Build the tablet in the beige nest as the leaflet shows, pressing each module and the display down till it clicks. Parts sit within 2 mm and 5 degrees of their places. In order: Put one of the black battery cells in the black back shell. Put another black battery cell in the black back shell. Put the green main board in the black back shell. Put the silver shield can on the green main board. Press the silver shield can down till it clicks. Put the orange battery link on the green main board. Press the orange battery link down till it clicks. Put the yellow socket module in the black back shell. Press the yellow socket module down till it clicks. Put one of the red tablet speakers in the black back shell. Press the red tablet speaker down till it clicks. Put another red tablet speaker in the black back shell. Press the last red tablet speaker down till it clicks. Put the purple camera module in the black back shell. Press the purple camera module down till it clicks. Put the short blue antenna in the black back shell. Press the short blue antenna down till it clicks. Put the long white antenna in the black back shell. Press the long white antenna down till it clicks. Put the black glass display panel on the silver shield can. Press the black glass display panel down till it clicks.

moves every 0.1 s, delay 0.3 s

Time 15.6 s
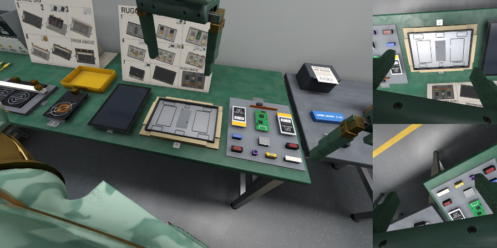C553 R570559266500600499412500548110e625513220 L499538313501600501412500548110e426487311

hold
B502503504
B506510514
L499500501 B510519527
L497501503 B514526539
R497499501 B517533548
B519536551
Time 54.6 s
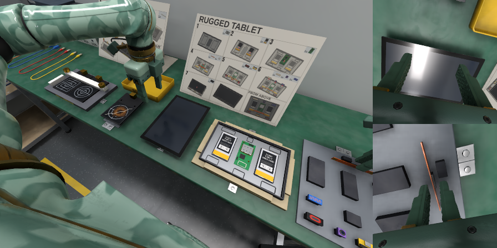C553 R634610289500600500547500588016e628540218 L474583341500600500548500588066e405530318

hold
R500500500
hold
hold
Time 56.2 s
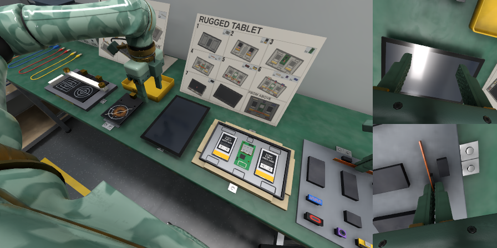C553 R634611287500600500547500588004e629540217 L474583341500600500548500588066e405530318

R501501496
R500501499
hold
hold
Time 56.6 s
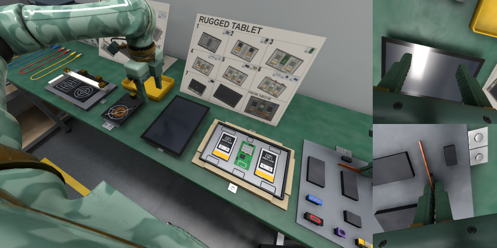C553 R636612283500600500547500588004e630540213 L474583341500600500548500588066e405530318

hold
R500499499500500500520
hold
hold
hold
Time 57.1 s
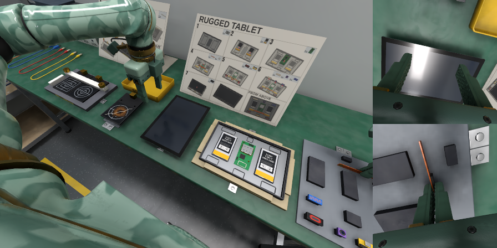C553 R636612283500600500547500588004e630540213 L474583341500600500548500588066e405530318

R499499502
R497497505
R495496507
R496497507
R498498506
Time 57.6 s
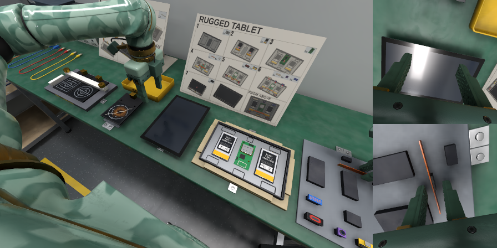C553 R635612284500600500547501588024e629540214 L474583341500600500548500588066e405530318

R500498504
R501498503
R502499503
R502499503
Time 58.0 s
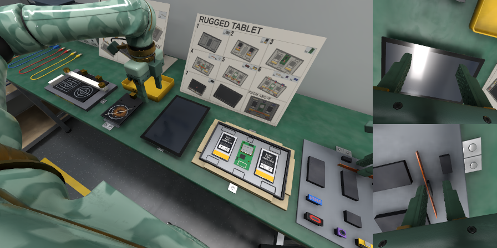C553 R634611287500600500547500588024e629540216 L474583341500600500548500588066e405530318

R501499502
hold
R500498499
R498496497
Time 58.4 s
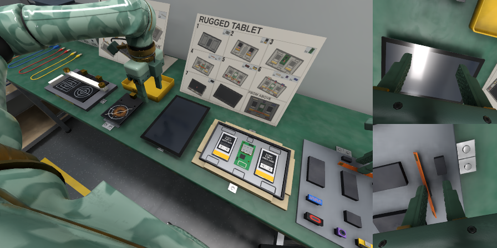C553 R635610288500600500547501588024e628540218 L474583341500600500548500588066e405530318

R497496495
R497497496
R498498497
hold
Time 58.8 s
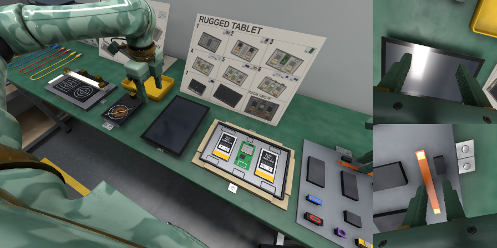C553 R635609288500600500547501588024e628540218 L474583341500600500548500588066e405530318

hold
hold
R499502499
R500504499
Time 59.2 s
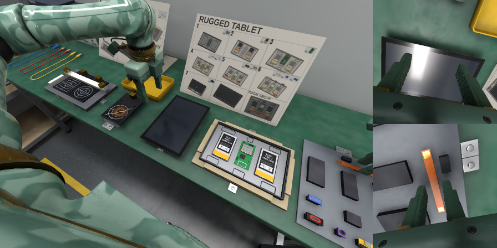C553 R634609287500600500547500588024e629539216 L474583341500600500548500588066e405530318

R500505499
R500506500
R500505500
R500504499
R499502499
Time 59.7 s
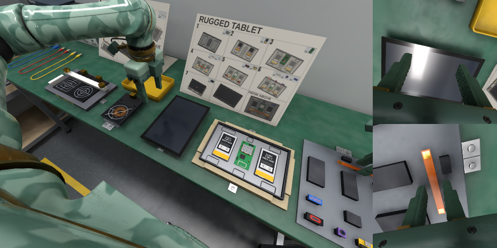C553 R634611287500600500547500588024e629540216 L474583341500600500548500588066e405530318

hold
R500500500
hold
hold
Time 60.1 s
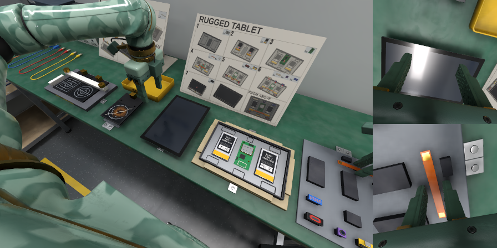C553 R634612287500600500547501588024e629541216 L474583341500600500548500588066e405530318

hold
R500499499501500499476
hold
R500500500500500500500
hold
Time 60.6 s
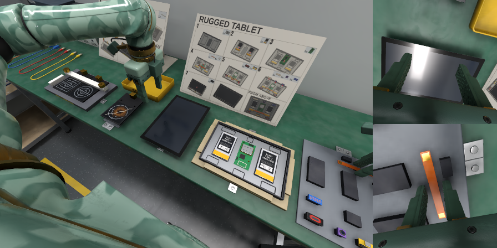C553 R634613287500600500547500588021e629541216 L474583341500600500548500588066e405530318

R499497500
R499492499
R499487499
R497484499
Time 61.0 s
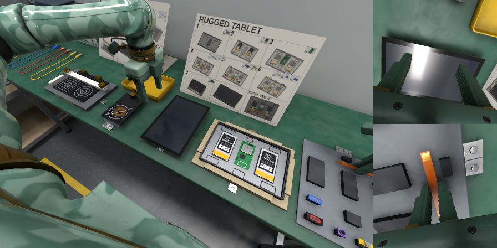C553 R634612287500600500547500588011e629541216 L474583341500600500548500588066e405530318

R489485500
R477487501
R463491501
R450495502
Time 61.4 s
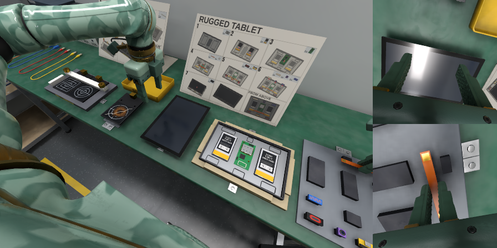C553 R633607287500600500547500588011e629538215 L474583341500600500548500588066e405530318

R442499502
R440500502
R440500502
R440500502
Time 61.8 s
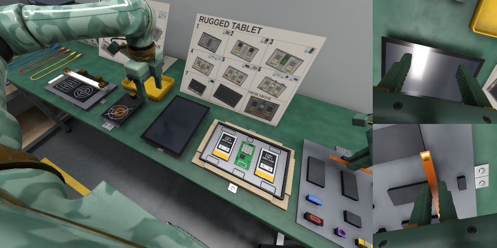C553 R618604287501600500547499588011e629537217 L474583341500600500548500588066e405530318

R439500502
R439500502500501501500
R441500502
R440500501500500501500
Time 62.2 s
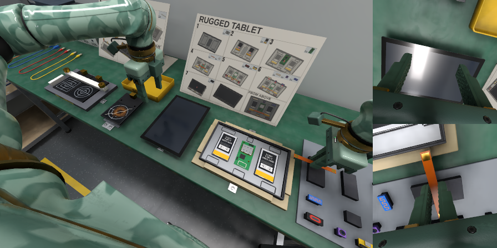C553 R588604288501600500547499588011e624539229 L474583341500600500548500588066e405530318

R442499501
R446499502
R457500501
R471500500500500501500
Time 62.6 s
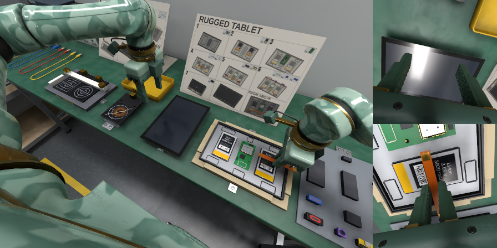C553 R566604289501600500548500588011e617541240 L474583341500600500548500588066e405530318

R485499500
R494499500
R499500500
hold
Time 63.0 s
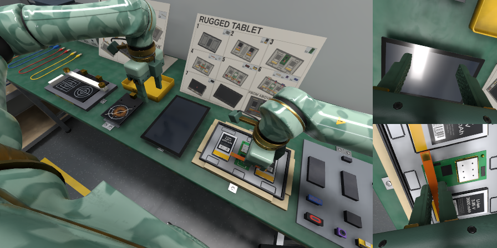C553 R547604290500600500548500588011e608543251 L474583341500600500548500588066e405530318

hold
hold
R500504500
R501508499499500500500
R501509499
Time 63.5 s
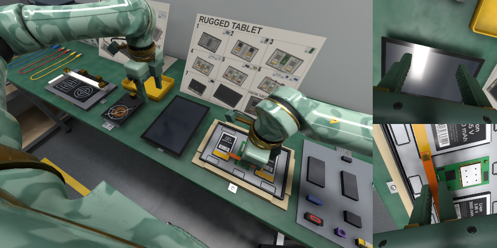C553 R545604290500600500548500588011e607543252 L474583341500600500548500588066e405530318

R501509500
R500507500
R499504499
R500502499
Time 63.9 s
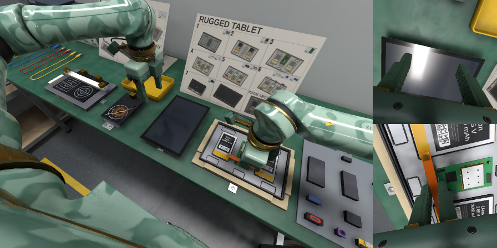C553 R546607290500600499548501588011e606545252 L474583341500600500548500588066e405530318

R500501500
R500501500
hold
hold
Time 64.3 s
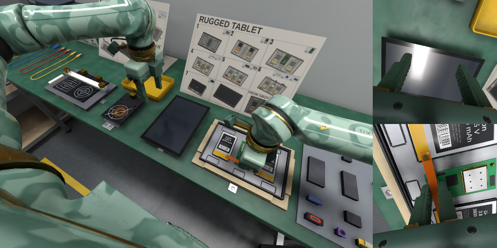C553 R546609290500600499548501588011e606546252 L474583341500600500548500588066e405530318

R500500499500500500510
R500499499500500500508
R500497499
R500494500
R503495504e500500501
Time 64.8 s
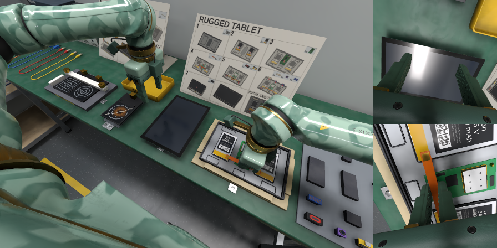C553 R545609290500600499548501588011e606546252 L474583341500600500548500588066e405530318

R505498508e499501501
R504501507e499501501
R502502504e498502501
R500506501
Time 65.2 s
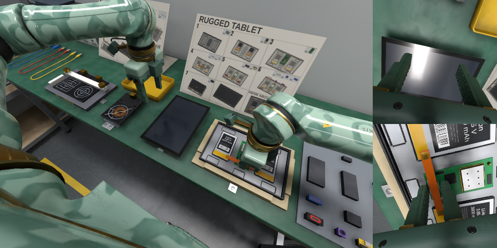C553 R546608291500600499548501588019e606545252 L474582341500600500548500588066e405530318

R500509500
R500509499
hold
hold
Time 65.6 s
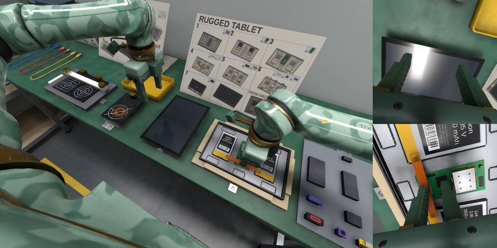C553 R547608293500600499548501588019e606546252 L474582341500600500548500588066e405530318

hold
R500503499500500499523
R500497499
R501491497500502500500
R504484495501504500500
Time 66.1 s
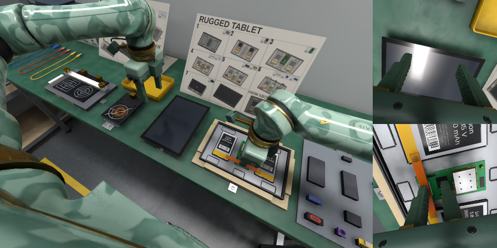C553 R547609293500600499548501588019e606546252 L474582341500600500548500588066e405530318

R513484487500510500500
R523487479500518500500
R534493469500526500500
R542497461500532500500
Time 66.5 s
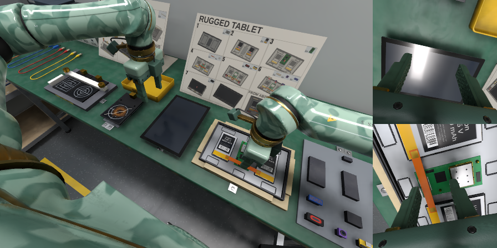C553 R549604291500600499552501585042e609543249 L474582341500600500548500588066e405530318

R545499458500534500500
R546500457500536500500
R545501458500536500500
R545501458499535500500
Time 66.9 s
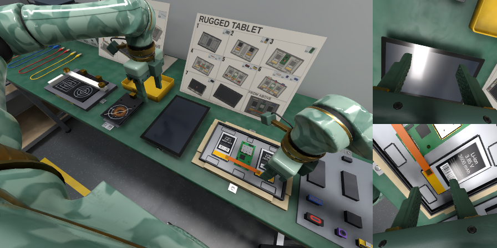C553 R564601277500600500582500557042e623544229 L474582341500600500548500588066e405530318

R546500457499535500500
R546500457499535499500
R543500460499533499500
R538500465500530500500
